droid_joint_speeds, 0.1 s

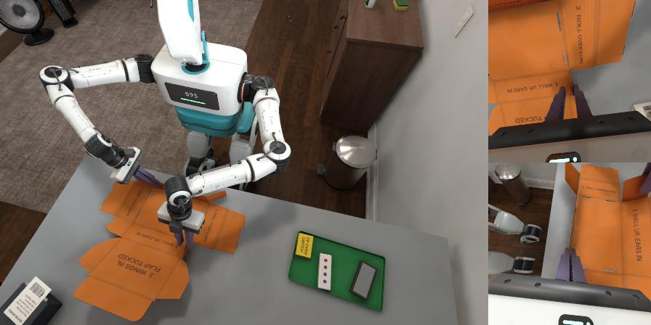R joints 113 43 -114 106 -57 53 -38, 444 -69 38, 0 50 -87, 100 -2 -1, 3. L joints 98 26 -86 76 80 -86 50, 622 136 78, 33 -1 -94, 1 100 -1, 21. Torso joints 210. Base. Camera 731 399 934, -46 -17 -87, -29 96 -3

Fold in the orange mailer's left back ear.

[0.00, 0.00, 0.00, 0.00, 0.00, 0.00, 0.00, 1.00, 0.00, 0.01, 0.00, 0.01, 0.00, 0.00, 0.00, 0.84, 0.000, 0.000, 0.000, 0.00]
